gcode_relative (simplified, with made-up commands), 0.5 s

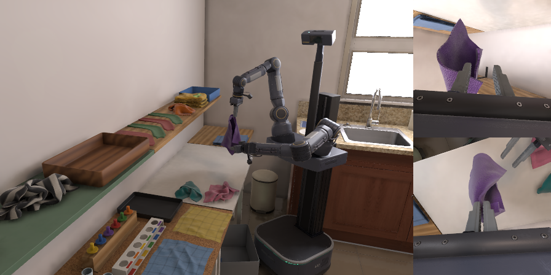R 365 -297 1151, 5 -7 -100, 84 55 0, 4. L 417 -211 955, -8 -95 -31, 100 -8 0, 36. Base. Camera 1532 1277 1670, -49 -81 -33, -86 51 1

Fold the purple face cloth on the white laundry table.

T1 G91 G1 X0.1 Y-0.4 Z0.0 A0.0 B0.0 C-0.8 S0.0
T2 G91 G1 X-0.4 Y-1.2 Z0.0
